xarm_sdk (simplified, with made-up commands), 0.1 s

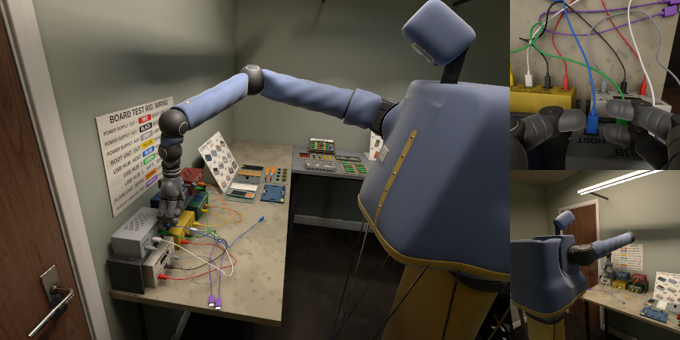R 848 -45 183, 1 2 -100, 8 100 2, 20, tips 0 -22 159, 15 21 160, -15 21 160. Base. Camera 532 771 739, 4 -92 -38, -100 -6 5
arm.set_servo_cartesian([848.2, -44.7, 182.9, 179.0, 0.4, 175.6])
arm.set_gripper_position(112)
arm.move_thumb(0.0, -21.6, 158.5)
arm.move_index(15.2, 20.5, 160.3)
arm.move_middle(-15.2, 21.4, 160.2)
base.move(0.0, 0.0, 0.0)

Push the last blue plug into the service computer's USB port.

arm.set_servo_cartesian([846.7, -45.1, 183.3, 180.0, 0.1, 175.1])
arm.set_gripper_position(109)
arm.move_thumb(0.0, -22.0, 158.6)
arm.move_index(15.2, 20.3, 159.7)
arm.move_middle(-15.2, 19.8, 160.3)
base.move(0.0, 0.0, -0.1)
